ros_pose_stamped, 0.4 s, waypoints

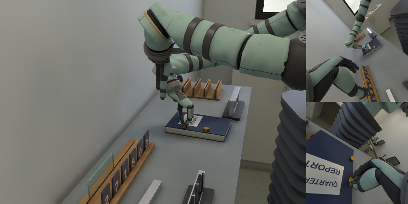R 452 -180 49, 1 0 -100, -66 75 0, 6, tips 13 29 104, 18 48 105, 3 47 104. L 533 158 283, 0 0 -100, -4 100 0, 55, tips 12 -5 104, 18 -73 105, 4 -73 105. Base. Camera 535 1004 571, 2 -93 -35, -100 -3 1
right_pose: {position: {x: 0.4521, y: -0.1805, z: 0.0493}, orientation: {x: -0.355, y: 0.935, z: -0.001, w: 0.002}}
right_gripper: {position: 0.0056}
right_thumb: {thumb_x: 0.0131, thumb_y: 0.0291, thumb_z: 0.1043}
right_index: {index_x: 0.0176, index_y: 0.0481, index_z: 0.1048}
right_middle: {middle_x: 0.0035, middle_y: 0.0466, middle_z: 0.1037}
left_pose: {position: {x: 0.5329, y: 0.1582, z: 0.2831}, orientation: {x: -0.020, y: 1.000, z: -0.002, w: 0.001}}
left_gripper: {position: 0.0551}
left_thumb: {thumb_x: 0.0124, thumb_y: -0.0054, thumb_z: 0.1044}
left_index: {index_x: 0.0175, index_y: -0.0731, index_z: 0.1050}
left_middle: {middle_x: 0.0038, middle_y: -0.0732, middle_z: 0.1051}
base: {forward: 0.0000, left: 0.0000, turn_left: 0.000}

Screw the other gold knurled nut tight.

right_pose: {position: {x: 0.4518, y: -0.1807, z: 0.0388}, orientation: {x: 0.099, y: 0.995, z: -0.003, w: 0.002}}
right_gripper: {position: 0.0089}
right_thumb: {thumb_x: 0.0122, thumb_y: 0.0293, thumb_z: 0.1043}
right_index: {index_x: 0.0176, index_y: 0.0498, index_z: 0.1058}
right_middle: {middle_x: 0.0036, middle_y: 0.0523, middle_z: 0.1068}
left_pose: {position: {x: 0.5351, y: 0.1569, z: 0.2822}, orientation: {x: -0.020, y: 1.000, z: -0.001, w: -0.001}}
left_gripper: {position: 0.0553}
left_thumb: {thumb_x: 0.0122, thumb_y: -0.0049, thumb_z: 0.1045}
left_middle: {middle_x: 0.0038, middle_y: -0.0737, middle_z: 0.1045}
base: {forward: 0.0001, left: 0.0000, turn_left: 0.000}
